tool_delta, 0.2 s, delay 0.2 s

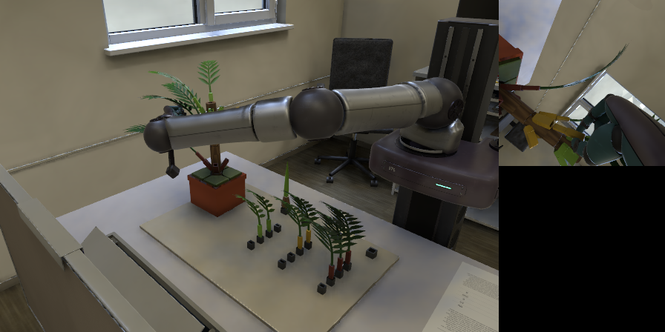R -152 373 1022, 64 8 77, -77 17 62, 1, tips 16 36 124, 16 58 125, 6 45 63, -10 43 56, -22 42 50. Base. Camera 673, 0 45 89, 100 1 0

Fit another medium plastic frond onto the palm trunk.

R507500503501503501499t502511496i502490497m500500500r500500500l501499501 B500500500
